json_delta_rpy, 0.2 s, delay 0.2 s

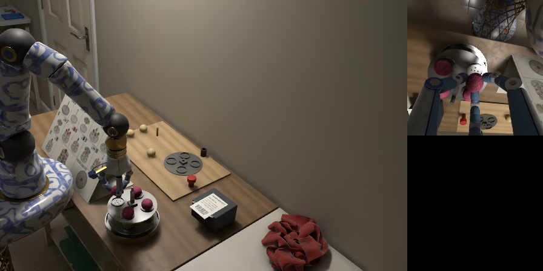R 283 -226 1011, 2 5 -100, 34 94 6, 31, tips 0 -24 146, 20 12 146, -20 11 146. Base. Camera -189 -1107 1861, 58 62 -53, 76 -64 9

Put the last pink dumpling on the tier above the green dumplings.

{"arm": {"position": {"x": -0.1, "y": 0.2, "z": -11.3}, "grip": 0.12}}
